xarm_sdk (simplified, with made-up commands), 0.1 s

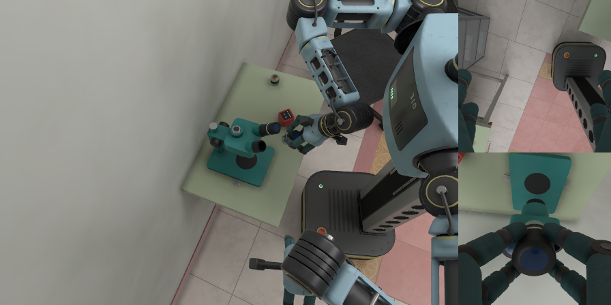R 351 8 304, 53 -17 -83, 21 98 -7, 12, tips 20 -14 130, 19 14 130, -19 15 130, -19 -15 130. L 353 390 446, 0 0 -100, 0 -100 0, 112, tips 19 66 131, 19 -66 131, -19 -66 131, -19 66 131. Base. Camera 421 436 1124, 13 -41 -90, -99 -10 -10
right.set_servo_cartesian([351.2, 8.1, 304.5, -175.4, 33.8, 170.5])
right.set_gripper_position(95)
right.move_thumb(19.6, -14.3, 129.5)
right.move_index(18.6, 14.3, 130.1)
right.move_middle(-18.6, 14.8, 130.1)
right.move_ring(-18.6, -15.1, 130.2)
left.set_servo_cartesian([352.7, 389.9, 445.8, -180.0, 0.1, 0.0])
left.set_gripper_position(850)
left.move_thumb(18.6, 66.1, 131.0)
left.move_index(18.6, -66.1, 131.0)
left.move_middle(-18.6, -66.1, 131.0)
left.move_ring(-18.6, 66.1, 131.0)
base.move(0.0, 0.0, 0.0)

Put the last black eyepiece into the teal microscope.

right.set_servo_cartesian([391.9, 32.4, 306.0, -173.9, 44.0, 171.0])
right.set_gripper_position(0)
right.move_thumb(18.2, -1.5, 123.9)
right.move_index(18.6, -7.1, 119.4)
right.move_middle(-18.6, -7.0, 119.4)
right.move_ring(-18.6, 7.2, 119.4)
left.set_servo_cartesian([352.8, 390.3, 445.7, -180.1, 0.1, 0.0])
base.move(0.0, 0.1, 0.0)
